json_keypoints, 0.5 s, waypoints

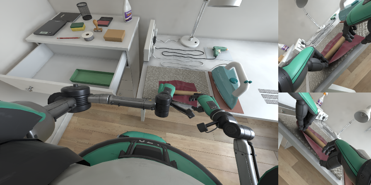R 370 -238 45, 32 9 -94, 90 26 33, 26, tips 14 26 125, 22 68 125, 4 67 125, -13 68 121, -28 69 109. L 389 -91 58, 21 -4 -98, -94 27 -21, 0, tips 14 -44 125, 21 -52 126, 2 -47 125, -13 -47 121, -28 -49 110. Base. Camera 125 13 534, 48 10 -87, 17 -99 -2
{"right": {"points": [331.3, -249.2, 158.0, 349.0, -244.0, 37.2, 390.8, -231.8, 52.6], "thumb": [14.1, 26.1, 125.0], "index": [22.1, 67.6, 124.6], "middle": [4.3, 67.0, 124.9], "ring": [-12.7, 67.7, 121.5], "little": [-27.8, 69.3, 109.3]}, "left": {"points": [363.8, -86.7, 175.1, 379.7, -88.7, 55.7, 398.4, -94.2, 60.0], "thumb": [14.3, -43.8, 125.0], "index": [20.9, -51.7, 126.0], "middle": [2.3, -46.7, 125.2], "ring": [-12.9, -46.7, 121.2], "little": [-27.6, -48.6, 109.5]}, "base": [0.0, 0.0, 0.000]}

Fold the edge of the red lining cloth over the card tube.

{"right": {"points": [325.4, -250.7, 134.7, 348.5, -244.1, 14.9, 390.0, -231.9, 32.6], "thumb": [15.3, 26.0, 124.0], "index": [21.1, 67.6, 125.6], "middle": [4.3, 67.1, 124.9], "ring": [-12.7, 68.2, 121.8], "little": [-27.7, 69.1, 109.3]}, "left": {"points": [363.9, -86.8, 175.0, 379.8, -88.8, 55.6, 398.5, -94.2, 59.9], "thumb": [19.1, -75.3, 109.5], "index": [19.2, -31.3, 116.9], "middle": [4.6, -38.9, 121.0], "ring": [-12.9, -46.5, 121.1]}}
